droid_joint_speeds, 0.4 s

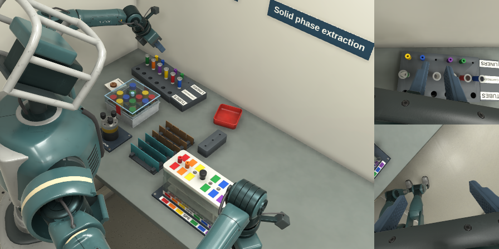R joints 102 77 -82 110 -80 108 -145, 381 -380 277, 0 0 -100, 0 -100 0, 110. L joints 96 85 -105 77 -94 47 11, 501 635 153, 55 16 -82, 29 -96 0, 28. Torso joints 444. Base. Camera 59 -855 1188, 27 68 -68, 95 -32 6

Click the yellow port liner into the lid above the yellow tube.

[-0.02, 0.00, 0.03, 0.00, 0.00, 0.01, 0.00, 0.00, -0.18, -0.38, -0.36, -0.93, 0.81, -0.41, -0.50, 0.75, -0.002, 0.000, 0.000, 0.000]
